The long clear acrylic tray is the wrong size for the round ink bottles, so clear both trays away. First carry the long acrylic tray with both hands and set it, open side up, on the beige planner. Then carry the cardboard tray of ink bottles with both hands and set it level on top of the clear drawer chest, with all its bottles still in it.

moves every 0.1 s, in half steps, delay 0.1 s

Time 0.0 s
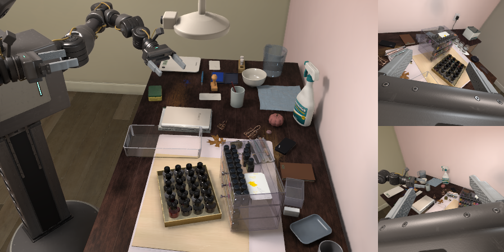C538 R420619478584507553554481418110e349652395 L486677560561529426426488434110e403658660

hold
R500504500 L500504500
R500512500e500512500 L500512500e500512500
R500526500e500526500 L500524500e500526500
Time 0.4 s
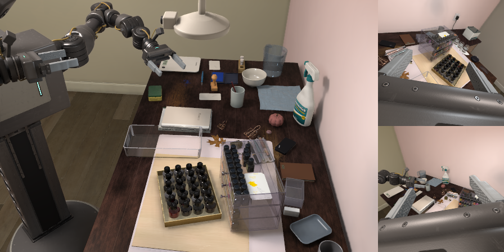C538 R420620478584507553554481418110e349653395 L486677560561529426426488434110e403659660

R500538500e500538500 L500538500e500538500
R500548500e500548500 L500548500e500546500
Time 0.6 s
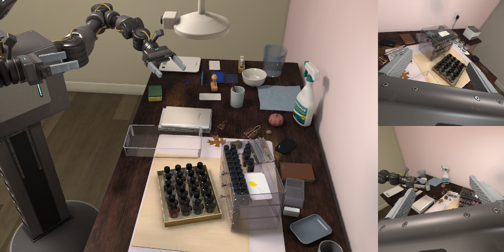C538 R420623478584507553554481418110e349657395 L486680560561529426426488434110e403663660

R500554500e500554500 L500556500e500552500
R500558500e500558500 L500558500e500556500
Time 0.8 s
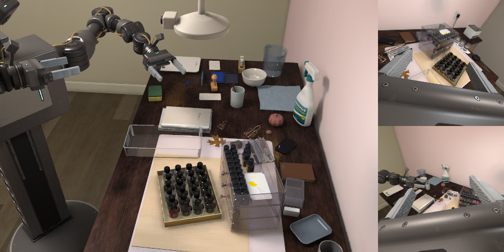C538 R421630478584507553554481418110e349662395 L486687560561529426426488434110e403668660

R498552500e500552500 L500552500e500552500
R498548500e500548500 L500546500e500548500
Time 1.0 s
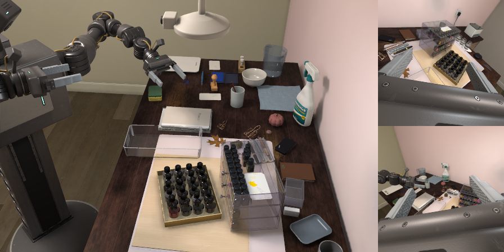C538 R421634478584507553554481418110e349668395 L487691560561529426426488434110e403673660

R500544500e500546500 L500544500e500546500
R500546498e500548500 L498546500e500548500
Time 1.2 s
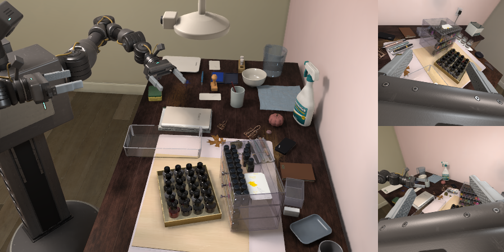C538 R420640478584507553554481418110e349672395 L487697560561529426426488434110e403678660

R500550500e500550500 L500550500e500550500
R500548500e500548500 L500548500e500548500
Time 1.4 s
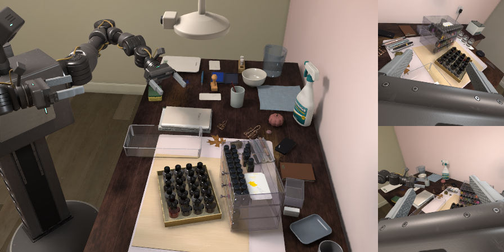C538 R420643478584507553554481418110e349677395 L486700561561529426426488434110e403683660

R500546500e500546500 L500546500e500546500
R500544500e500544500 L500544500e500544500
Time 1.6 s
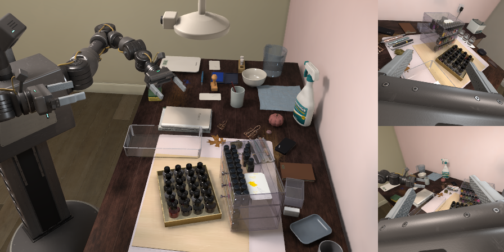C538 R421648478584507553554481418110e349682395 L487705561561529426426488434110e403687660

R498546500e500546500 L498546500e500546500
R500548500e500548500 L500548500e500548500
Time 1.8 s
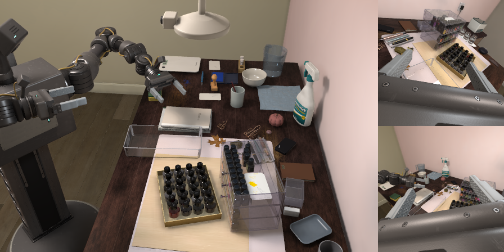C538 R420654478584507553554481418110e349686395 L486711561561529426426488434110e403692660

R500546498e500546500 L500546500e500546500
R500540500e500542500 L500540500e500542500
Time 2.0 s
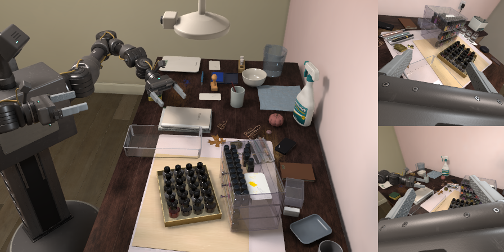C538 R420658478584507553554481418110e349691395 L487716561561529426426488434110e403697660

R498530500e500530500 L500530500e502536501
R498516500e500518500 L498518499e502522501
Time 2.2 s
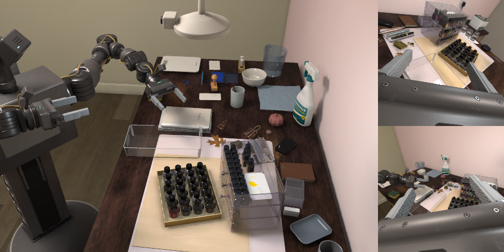C538 R420662478584507553554481418110e349695395 L487719561561529426426488434110e403700660

hold
R500500500 L500500500
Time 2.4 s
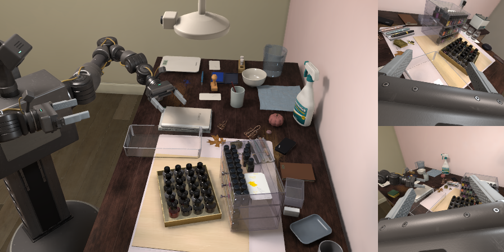C538 R420662478584507553554481418110e349695395 L486720560561529426426488434110e403701660

L500500500
hold
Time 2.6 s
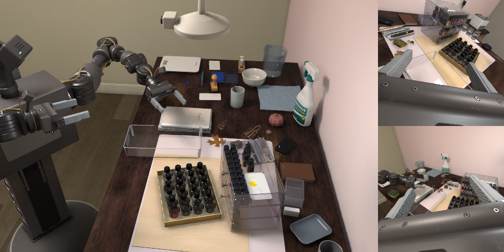C538 R420662478584507553554481418110e349695395 L487719560561529426426488434110e403701660

hold
R500516508500500502460 L507502504499498504460
